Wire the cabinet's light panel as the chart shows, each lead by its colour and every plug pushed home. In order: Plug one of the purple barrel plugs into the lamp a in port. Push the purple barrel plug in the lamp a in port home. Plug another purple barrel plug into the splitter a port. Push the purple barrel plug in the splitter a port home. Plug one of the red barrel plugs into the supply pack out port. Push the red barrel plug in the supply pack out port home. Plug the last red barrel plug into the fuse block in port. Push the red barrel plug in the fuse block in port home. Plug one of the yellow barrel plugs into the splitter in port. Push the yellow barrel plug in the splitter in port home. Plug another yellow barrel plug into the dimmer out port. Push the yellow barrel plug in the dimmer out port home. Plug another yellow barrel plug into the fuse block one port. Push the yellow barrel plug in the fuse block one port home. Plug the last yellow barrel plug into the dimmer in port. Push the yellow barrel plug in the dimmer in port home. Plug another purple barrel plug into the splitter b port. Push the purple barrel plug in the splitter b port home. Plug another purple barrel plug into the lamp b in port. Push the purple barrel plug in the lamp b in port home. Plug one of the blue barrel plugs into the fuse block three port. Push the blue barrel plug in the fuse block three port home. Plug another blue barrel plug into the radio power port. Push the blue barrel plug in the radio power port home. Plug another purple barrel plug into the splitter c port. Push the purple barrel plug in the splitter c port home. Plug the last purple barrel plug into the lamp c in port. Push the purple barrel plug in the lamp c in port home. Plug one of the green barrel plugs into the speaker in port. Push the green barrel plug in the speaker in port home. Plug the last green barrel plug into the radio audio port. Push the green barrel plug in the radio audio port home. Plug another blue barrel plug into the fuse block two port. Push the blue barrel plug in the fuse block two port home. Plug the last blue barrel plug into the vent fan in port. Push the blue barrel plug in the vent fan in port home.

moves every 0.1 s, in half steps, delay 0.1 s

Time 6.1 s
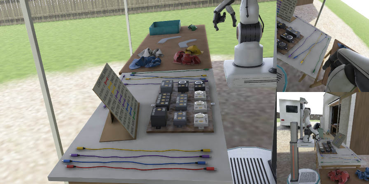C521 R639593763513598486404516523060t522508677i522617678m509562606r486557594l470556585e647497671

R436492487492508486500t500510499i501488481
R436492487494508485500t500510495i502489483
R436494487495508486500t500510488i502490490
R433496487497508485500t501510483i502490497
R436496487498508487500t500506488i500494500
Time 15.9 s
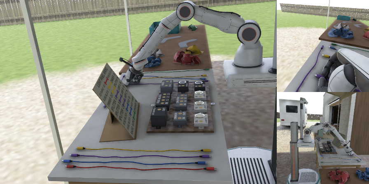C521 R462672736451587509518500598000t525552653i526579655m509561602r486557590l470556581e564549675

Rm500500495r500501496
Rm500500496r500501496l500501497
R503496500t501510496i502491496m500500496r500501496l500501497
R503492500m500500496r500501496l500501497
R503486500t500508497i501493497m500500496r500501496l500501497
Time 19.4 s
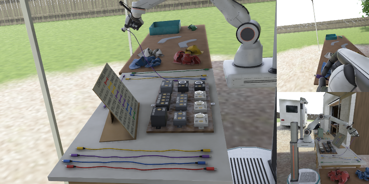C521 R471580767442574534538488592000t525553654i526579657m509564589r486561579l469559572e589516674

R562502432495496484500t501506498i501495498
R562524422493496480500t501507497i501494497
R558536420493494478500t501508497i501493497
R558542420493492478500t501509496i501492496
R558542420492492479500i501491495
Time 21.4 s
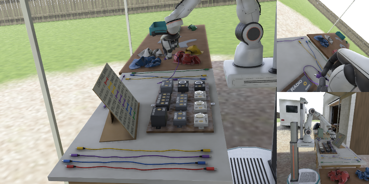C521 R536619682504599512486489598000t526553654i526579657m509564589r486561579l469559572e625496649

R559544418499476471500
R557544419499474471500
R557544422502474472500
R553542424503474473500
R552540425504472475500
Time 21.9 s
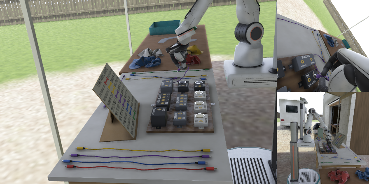C521 R552630660525595519461492592000t526553654i526579657m509564589r486561579l469559572e624497644

R551538428504472475500
R549538432504472475500
R546540434507472475500
R545542440508474477500
R541546451507480480500
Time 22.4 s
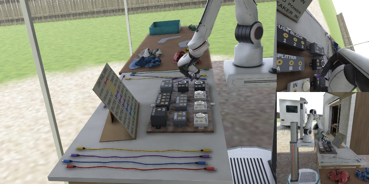C521 R566640642538586535437496578000t526553654i526579657m509564589r486561579l469559572e617500633

R534552462505484484500
R526554478503490490500
R519550491
R513538501498500497500
R507524502496502498500
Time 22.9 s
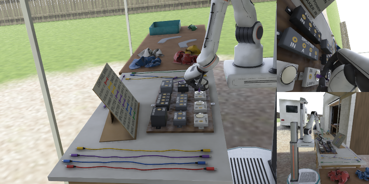C521 R573651635541580544429498570000t526553654i526579657m509564589r486561579l469559572e609507620

hold
R501502502
R501500502500500500500t501508496i501493497
Rt500505498i500496499
hold
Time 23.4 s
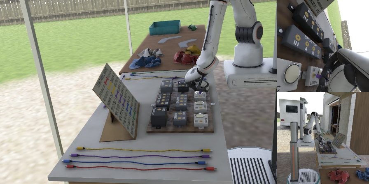C521 R574655636543580542430500571000t525553654i526579657m509564589r486561579l469559572e607508618

hold
Rt501505497
hold
R500500503
hold
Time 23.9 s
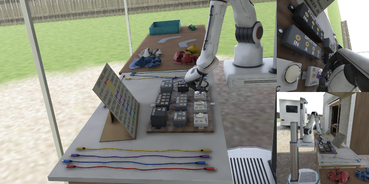C521 R574655636543580542429500571000t525553654i526579657m509564589r486561579l469559572e607508618

hold
hold
hold
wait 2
R506502508
R511506512
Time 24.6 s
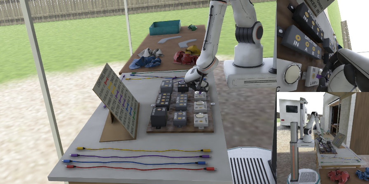C521 R573655636543580542429500571000t525553654i526579657m509564589r486561579l469559572e607508618

R509508513
R504508512
R503510510
R501510509502500499500
R497504500509500491500
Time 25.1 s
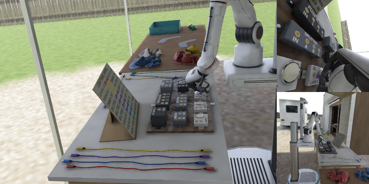C521 R575657638543580542429500571000t525553654i526579657m509564589r486561579l469559572e606509618

R492498493517500483500
R490498490522500479500t501506498i501494497
R490500490522500479500t501507497i501493496
R492502489522500479500t502508496i502492495
R493504490520500480500t502509496i502491495
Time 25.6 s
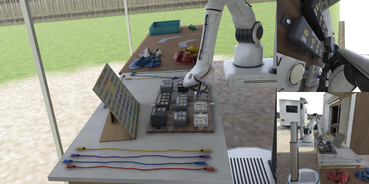C521 R574657637553566553430500571000t525553655i526579657m509564589r486561579l469559572e598517611

R495506494512500486500t502510495i502490494
R499506498t502511495
hold
R501502502500500500500
hold
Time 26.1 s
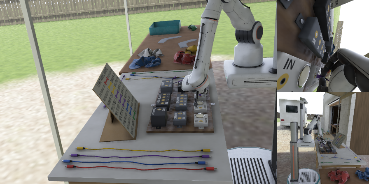C521 R573657636560555559430500571000t525553654i526579657m509564589r486561579l469559572e593524606

hold
R498502501
R497504500
R499508498
R500508500
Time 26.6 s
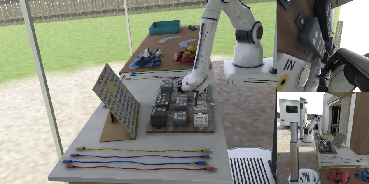C521 R573657636560554559430500571000t524553655i526579657m509564589r486561579l469559572e592524606

hold
R501504502
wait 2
R501502502t504515492i503485492
R501500502t503513493i502487493
Rt501505498i501496498
Rt500499500i500501500
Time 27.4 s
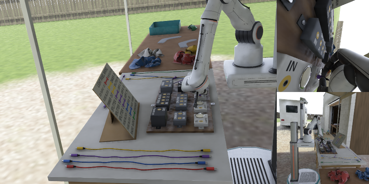C521 R572658636560554559430500571000t524553654i526579657m509564589r486561579l469559572e592525605

Rt500498500i500502500
Rt500497500i500502500
Rt500497500i500503500
Rt500496500i499505500m500498506r500497504l501498504
Rm500499508r500496505l500498504
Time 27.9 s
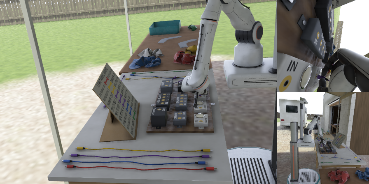C521 R572658636560554559430500571001t524550655i526582657m509564589r486561579l469559572e592525605

Rm500499508r500497510l501497508
Rm499500509
Rm500500503r500499505
R508498507m500500503r500500503l500500502
R511498512t501504500i501496499m500500505r500500504l501500504
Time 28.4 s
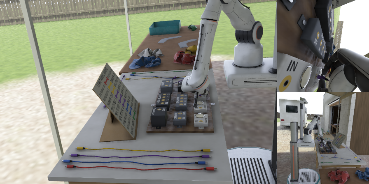C521 R572658636560554559430500571005t524547654i525586657m509562601r486557590l470556581e592525605

R510498510t501505500i501494499
hold
Rt500503500i500495500
Rt500501498i500497498
Rt501508495i502491495m500500496r500500496l500500497
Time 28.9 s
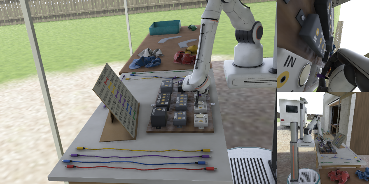C521 R574658637560554559430500571000t525551655i526582657m509562605r486557594l470556585e593524606

Rt502515492i503486491m500499495
Rt502516493i503485492r500500496l501500496
Rt502516493i503485492m500500495r500500496l501501496
Rm500500495r500500496
Rr500501496l501501497
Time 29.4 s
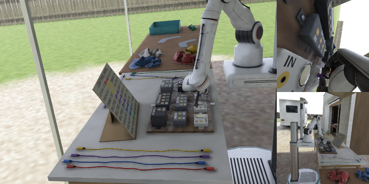C521 R574658637560554559430500571000t525553653i527580656m509561600r486557589l470556580e592524606

Rm500500496r500501496l500501497
Ri501484491m500500496r500501496l500501497
hold
R504502499m500501496r499501496l500501497
R505502496
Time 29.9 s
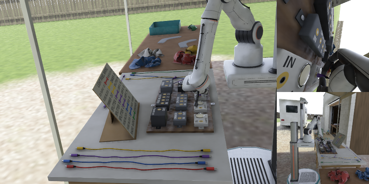C521 R574658637560554559430500571000t525554653i527580656m509561593r486558583l470558575e592524606

R504504499
R504508499m500502498r500502499l500501499
R506510501
R506512501
R506514501
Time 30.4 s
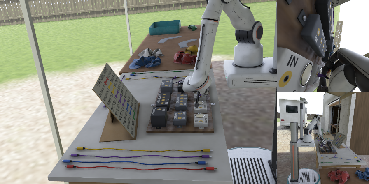C521 R574658637559555559430499571000t524554653i527581655m509564589r486560580l469559573e592525605

R504514502
hold
R506510501
hold
hold
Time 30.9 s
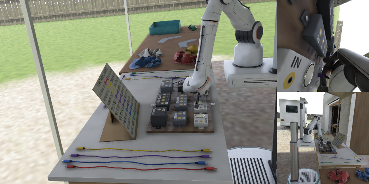C521 R574660636559555559430499571000t523554652i526581655m509564589r486560580l469559573e592526605

R504504502
R502502503t503510495i502487494
R502502503t501504498i501495498
Rt499500500i500501500
Rt500499500
Rt500499500i500502500
Rt500498500i500502500
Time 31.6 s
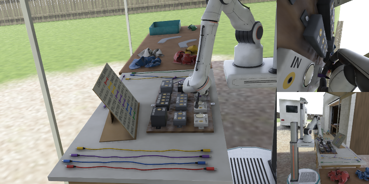C521 R574660636560555559430500571000t523553653i526583656m509564589r486560580l469559573e592526605

Rt500497500i500503500
Rt500496500
Ri499502500m500499503r500499502l500499502
Rt501497501m500498509l501497504
R500498500t501497502i499502501m500497510r500498509l501496506
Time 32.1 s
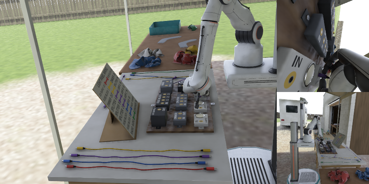C521 R574660637560554559430500571005t523549653i526586656m509564589r486560580l469559573e592526605

R496492495495500504500t501496502i499503501m500498510r500499506l501498507
R490484490491500509500m500500508r500499504
R483472483488500514500t500498500m500500503r500500503l501500502
R476460478484502519500m500500503l500500503
R475450476483506525500m500501502r500500503
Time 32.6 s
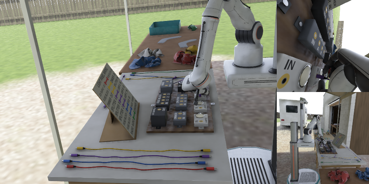C521 R572657634556561556430500571010t524544655i525590657m509561603r486558588l469556581e595521607

R477444479483510527500r499500503
R483440483486516528500r499500503l501500502
R489440488490520527500r500499502
R490440493492522526500r500499502
R489440498492524526500
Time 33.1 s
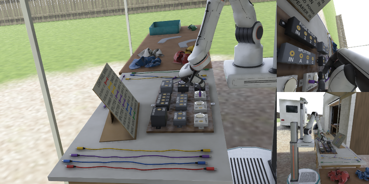C521 R565643628543581540439493579011t524544654i525590657m509562605r486558593l470556585e607508619

R489448508492526523500
R489456518494530522500
R488472531497532517500
R488482541499532513500
R487494547503534510500
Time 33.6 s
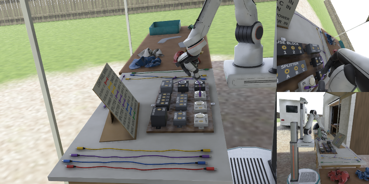C521 R561631630533591524464488593011t524544654i525590657m509562605r486557594l470556585e615501629

R489500550504534509500
R491506551506534508500
R492508550508534507500
R492510550508536507500
R491508549506536508500
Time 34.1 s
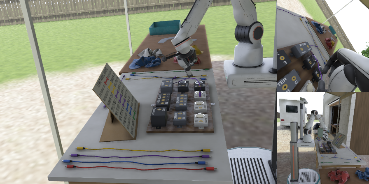C521 R558632642531594517497483599011t524544654i525590657m509562605r486557594l470556585e609503633

R492508550508534507500
R491508551508534507500
R491508551508536507500
R492508550509536509500
R493508548509534509500
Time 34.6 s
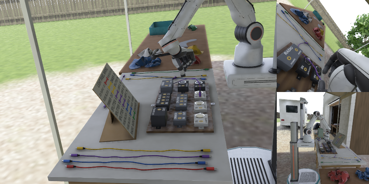C521 R555634655530595511532479592011t524544654i525590657m509562605r486557594l470556585e600506637

R491508549509534509500
R492508550509534506500
R492508550509532506500
R492508550509532509500
R491510551511534509500
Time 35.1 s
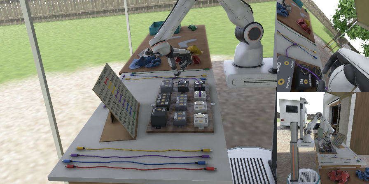C521 R553636667527596510559475577011t524544654i525590657m509562605r486557594l470556585e592511643

R491510551510536507500
R491508551510534507500
R492508550510534507500
R492508550511534509500
R490510554511534509500
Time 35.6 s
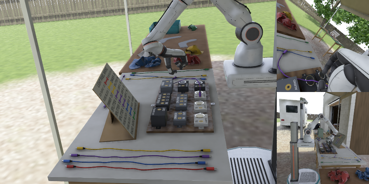C521 R549639682524597511584474547011t524544654i525590657m509562605r486557594l470556585e584516652

R492508553512534506500
R492508553512534506500
R491510551513532508500
R490510554513532508500
R490508554513534508500
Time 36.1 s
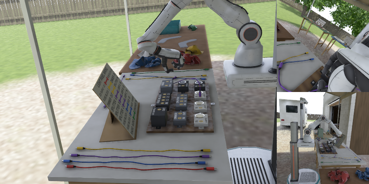C521 R546642697522597515596476514011t524544654i525590657m509562605r486557594l470556585e579522662

R490508554513534508500
R488510555513532508500
R488510555513532508500
R488510555513532508500
R490510557513534508500
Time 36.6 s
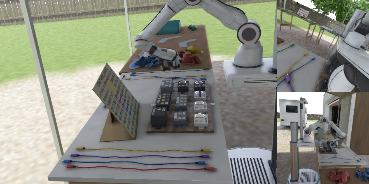C521 R542645712521596520596482481011t524544654i525590657m509562605r486557594l470556585e575530673

R488510555513532508500
R490510557513534508500
R490512557513532508500
R488516555513530508500
R489520553513530508500
